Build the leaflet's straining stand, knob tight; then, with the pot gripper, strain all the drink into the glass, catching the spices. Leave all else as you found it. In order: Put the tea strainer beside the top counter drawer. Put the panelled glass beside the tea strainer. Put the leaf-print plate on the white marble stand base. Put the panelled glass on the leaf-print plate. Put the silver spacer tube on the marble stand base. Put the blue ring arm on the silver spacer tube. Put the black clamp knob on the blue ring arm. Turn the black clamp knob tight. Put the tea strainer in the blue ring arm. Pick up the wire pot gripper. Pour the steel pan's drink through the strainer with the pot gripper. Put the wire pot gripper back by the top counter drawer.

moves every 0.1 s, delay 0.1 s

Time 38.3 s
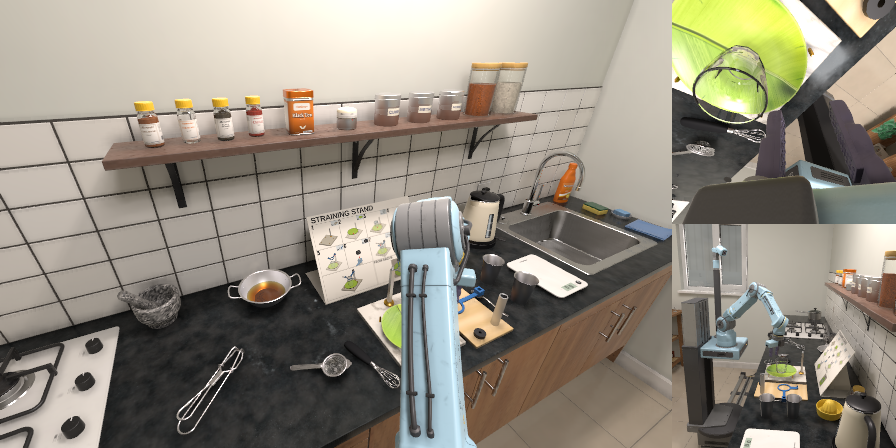C528 R574645408502600491597496477036e536558350

R525498490499490503500
R512499495
hold
hold
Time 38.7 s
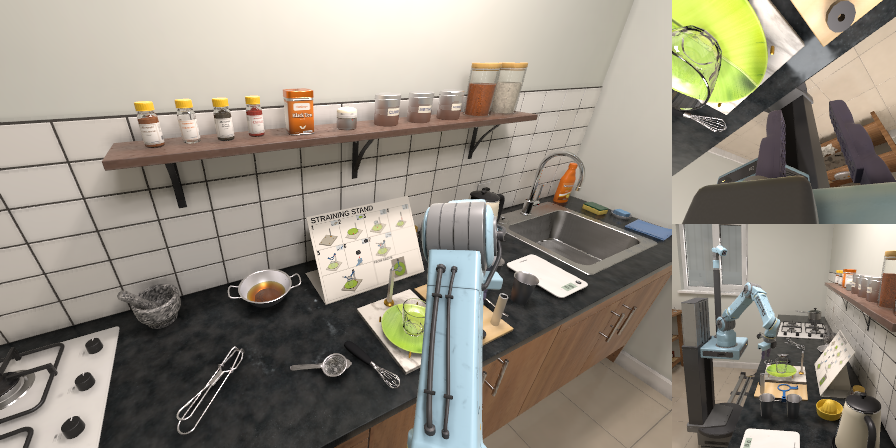C528 R585644403498599488600501492036e545558348

hold
hold
B500492500
B501478500
B501463500
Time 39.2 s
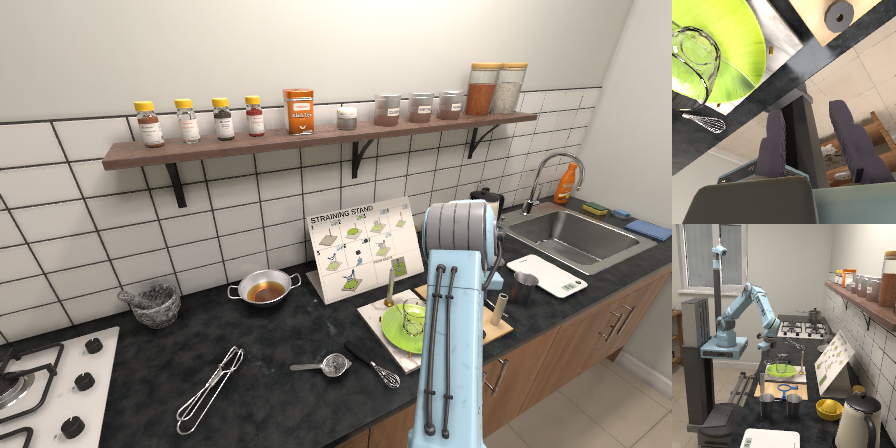C528 R585644403499599489600500492036e546557348

B500452500
B500446500
B500445500
B500451499
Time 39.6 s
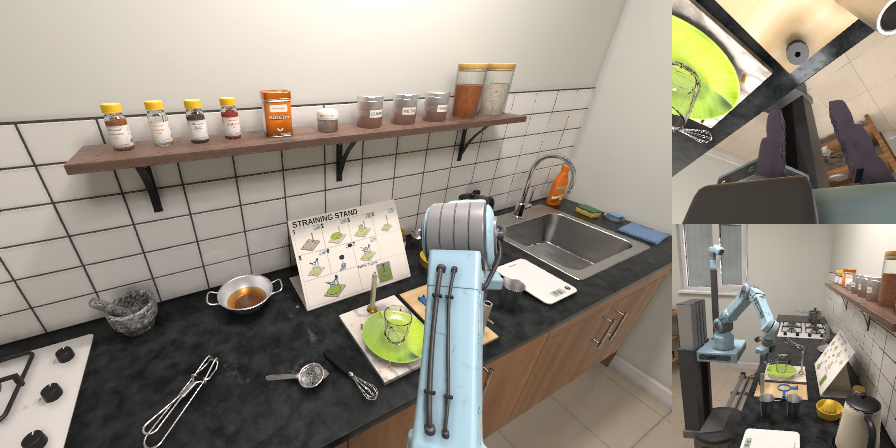C528 R585644403499599489600500492036e545557348

B500461500
B500474500
B500489500
hold
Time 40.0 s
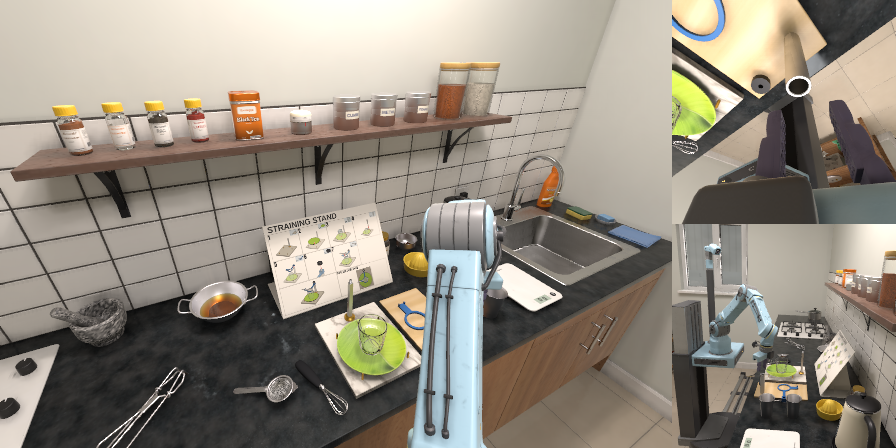C528 R585645403498599488600501492036e544558348

hold
hold
hold
hold
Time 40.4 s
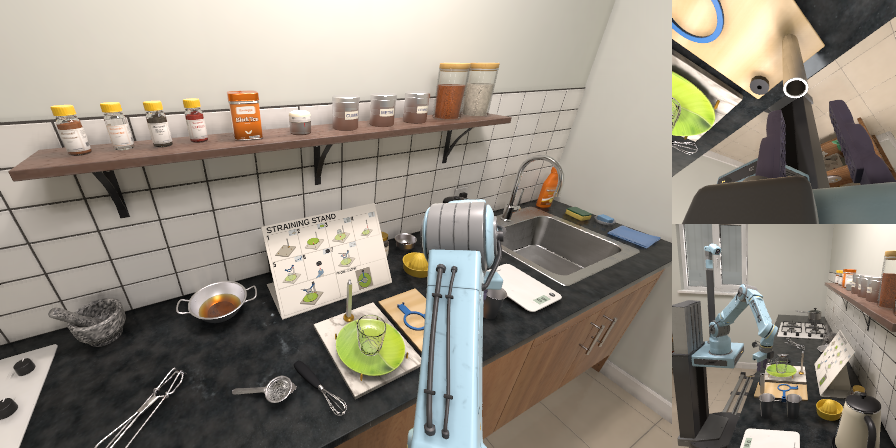C528 R585644403499599489600500492036e545558348

R499512501
R498524501
R498528501499500500500
R500524500
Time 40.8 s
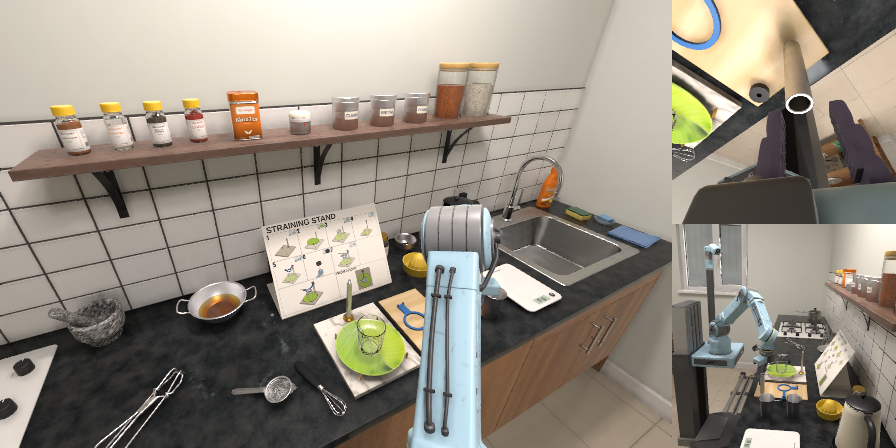C528 R584651403499599488600500492036e545560350

R502518500
R503512500
R502506500
hold
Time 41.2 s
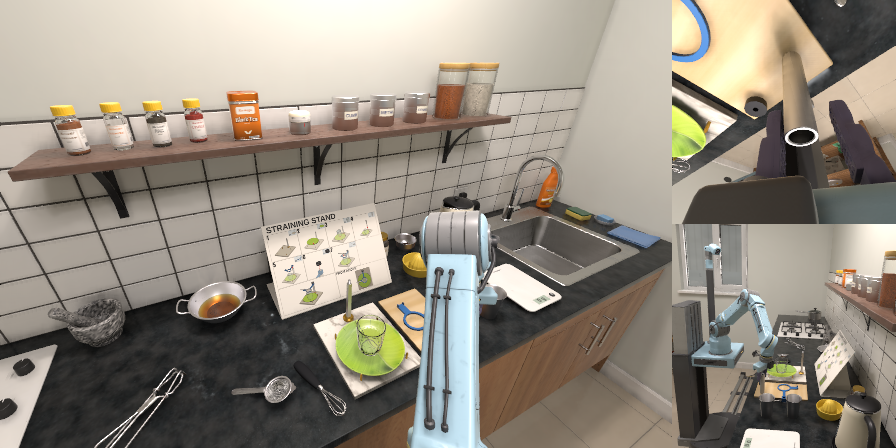C528 R585658403499599488600500492036e546564353

hold
hold
R500500500500500500464
hold
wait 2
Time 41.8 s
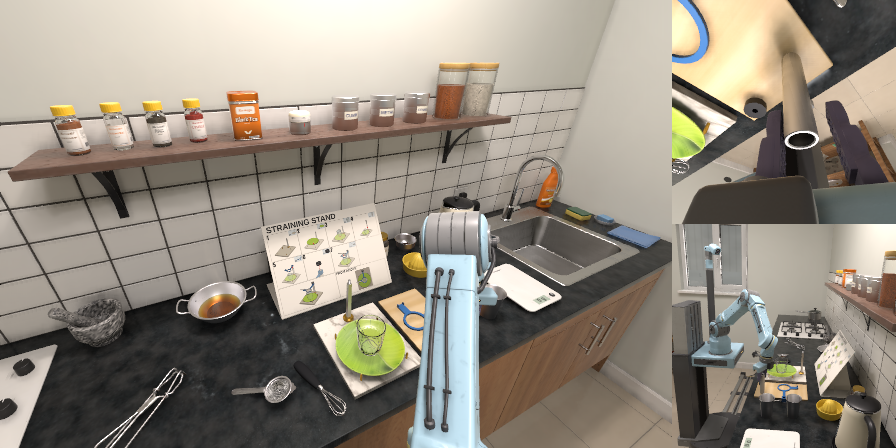C528 R585658403499599488600500492029e547564353

hold
hold
hold
hold
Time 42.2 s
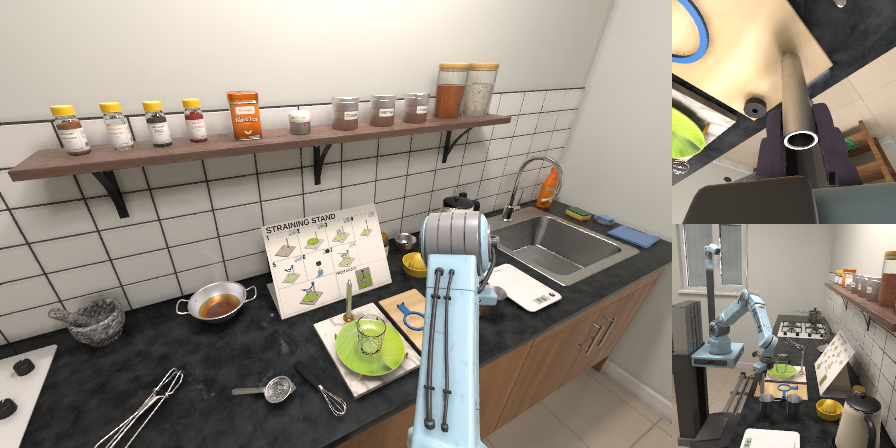C528 R585658403499599488600500492023e547564353

R500486500
R499472500
R493461501500498500500
R483460503500497500500
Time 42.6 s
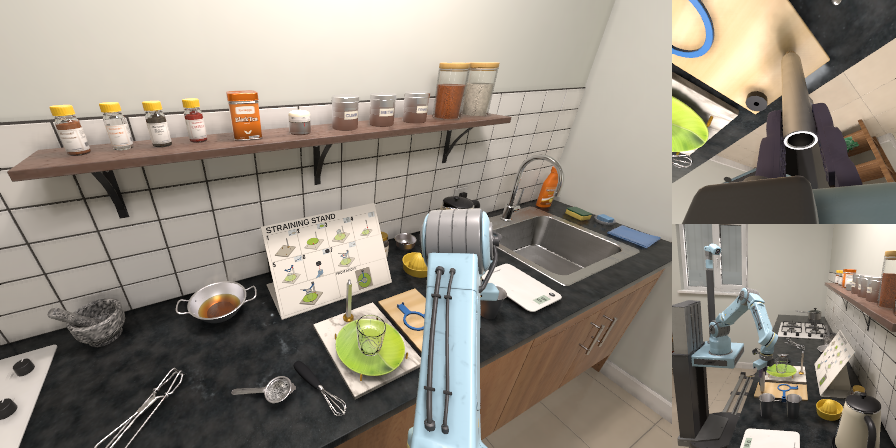C528 R585652403499599488600500492023e546561351

R466463508500493500500
R452471511500490500500
R444475513500489500500
R442475513500489500500
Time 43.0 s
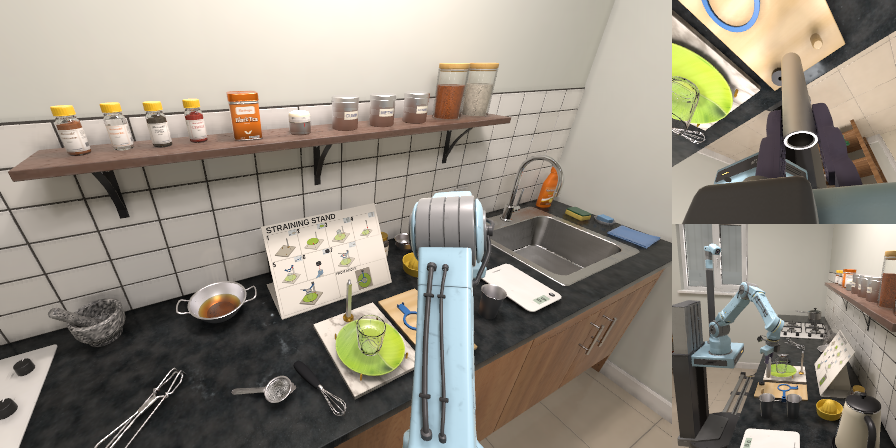C528 R575638406500599488600500500023e538554346

R444476513500489500500
R444476514500489500500
R443476514500489500500
R443476513500489500500
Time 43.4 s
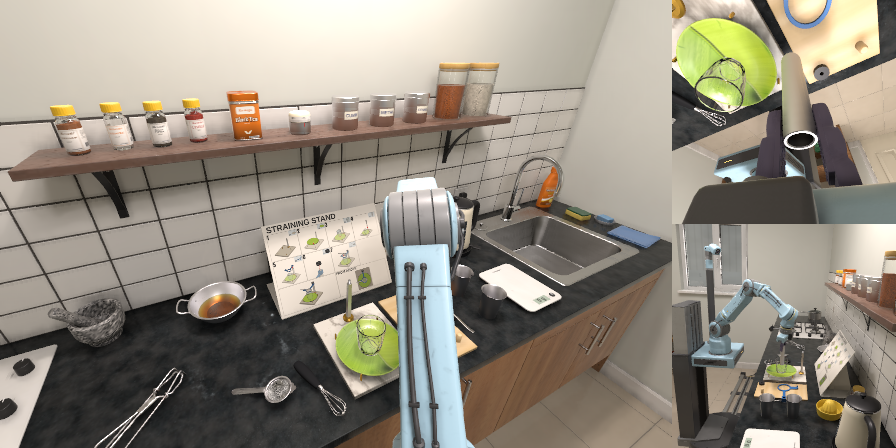C528 R547627412502599489598500518023e527550343

R443476513500489501500
R444477513500489501500
R445481513500489500500
R448488512500490500500
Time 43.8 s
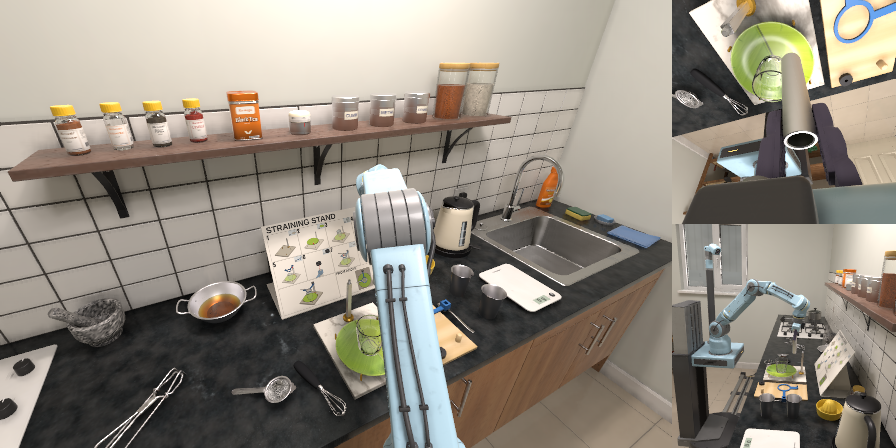C528 R523616418504599489594500534023e517551343

R465501508500493500500
R483511504
R496511501
hold
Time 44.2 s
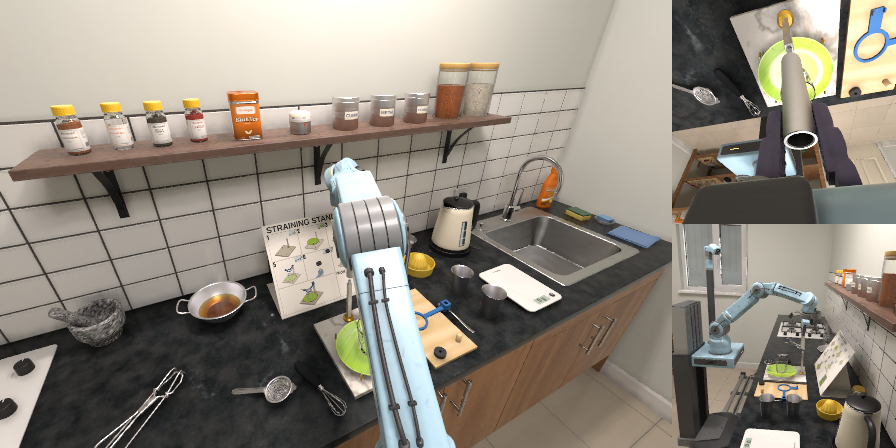C528 R508614422506599490590500544023e511555346

hold
hold
R500500500
hold
R500502501
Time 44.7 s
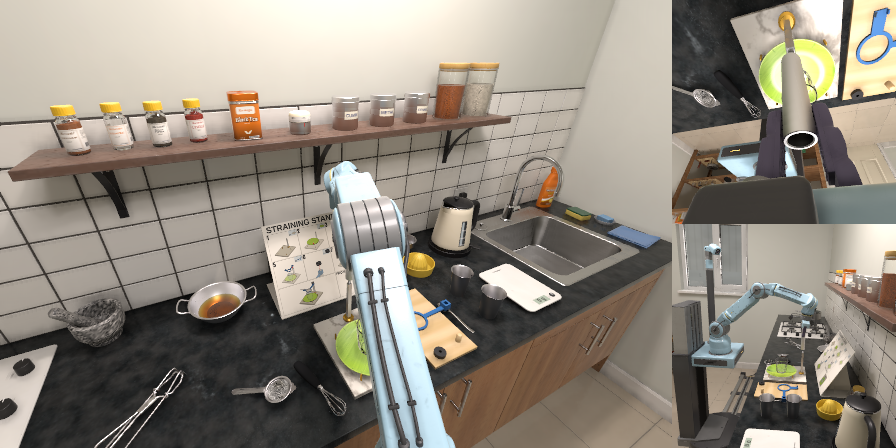C528 R507616422505599490590500544023e510556346

R500507502
R500510502499499500500
R500510502
R500508502
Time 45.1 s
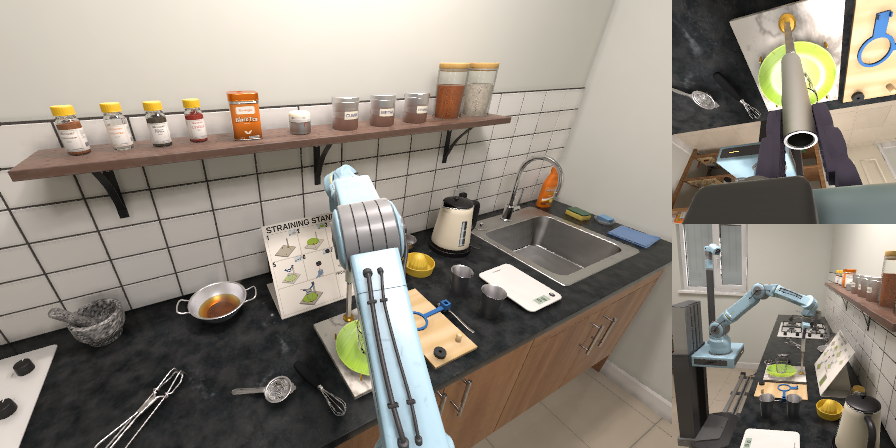C528 R507619422505599489589500545023e510557347

R500507501
R500506500
R500506499
R500504500
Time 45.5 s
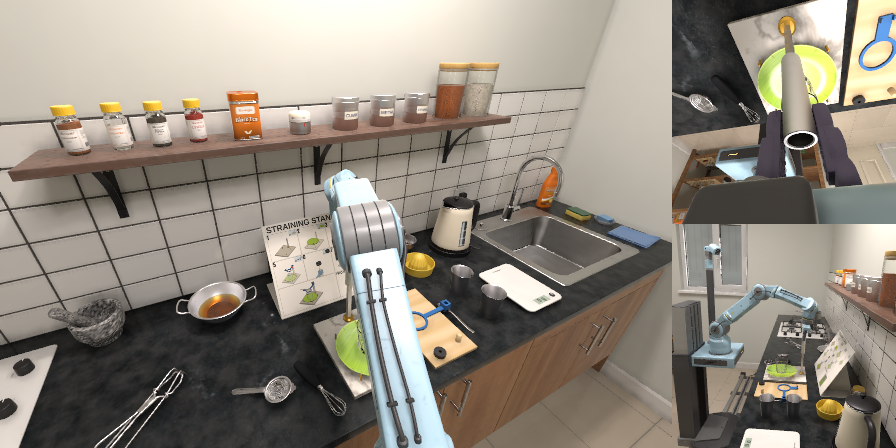C528 R507622423505599489589500545023e510558348

hold
R500500500
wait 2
R500511500
R500523500
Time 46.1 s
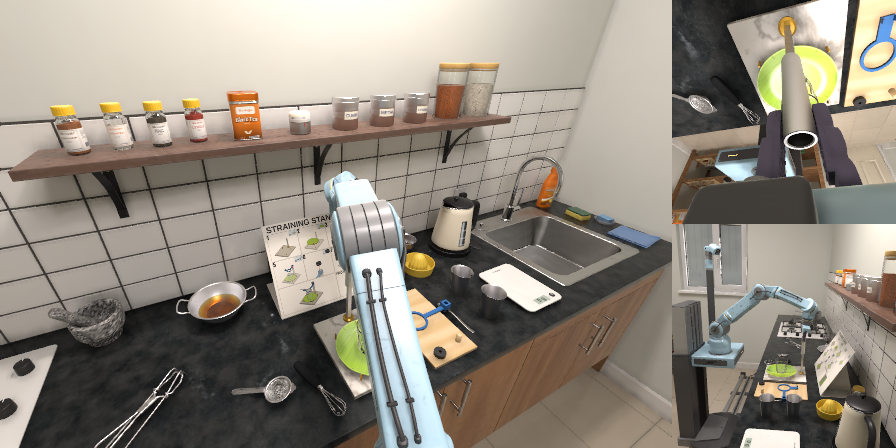C528 R507623423505599489589500545023e510558348

R500532501
R500534501
R500535500
R500535500
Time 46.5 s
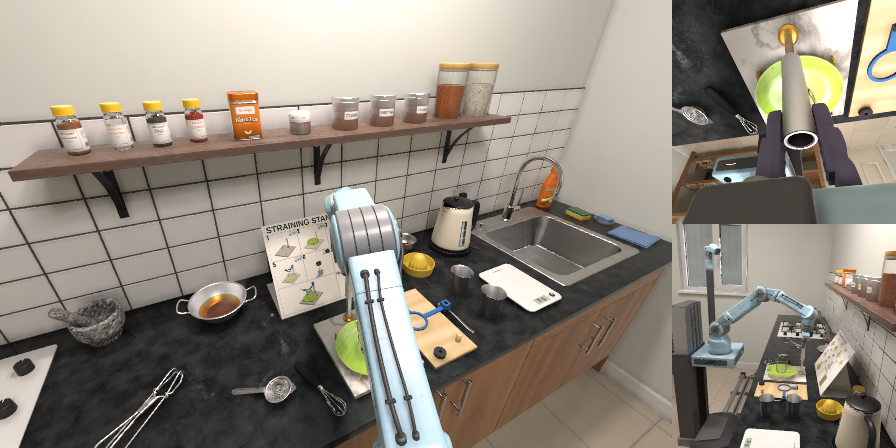C528 R507635423505599489589500545023e509561351

R500535500
R500531500e494512508
R499524500
R499515500
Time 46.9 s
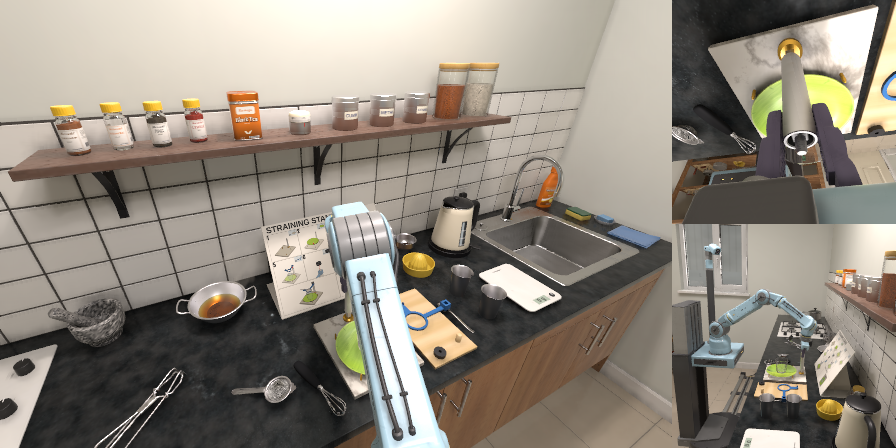C528 R507650423505599489589500545023e508566354

R500507500
hold
hold
R500500501500501500513
